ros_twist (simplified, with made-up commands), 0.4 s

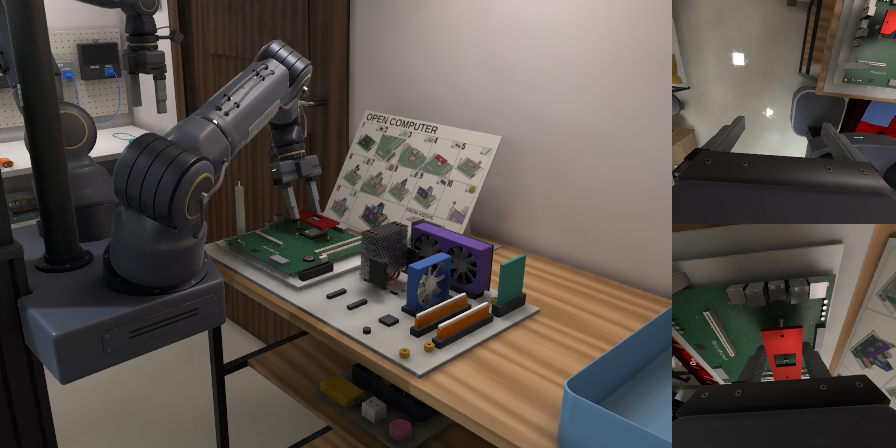R 532 60 841, 0 -35 -94, 100 -2 0, 51. L 315 348 1073, 0 0 -100, 0 -100 0, 110. Base. Camera -345 -1014 1315, 63 70 -34, 74 -67 0

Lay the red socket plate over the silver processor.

right_twist: {linear: {x: -0.001, y: -0.001, z: -0.027}, angular: {x: 0.00, y: 0.00, z: 0.00}}
right_gripper: {position: 0.045}
left_twist: {linear: {x: 0.000, y: 0.000, z: 0.000}, angular: {x: 0.00, y: 0.00, z: 0.00}}
left_gripper: {position: 0.110}
cmd_vel: {linear: {x: 0.000, y: 0.000}, angular: {z: 0.000}}
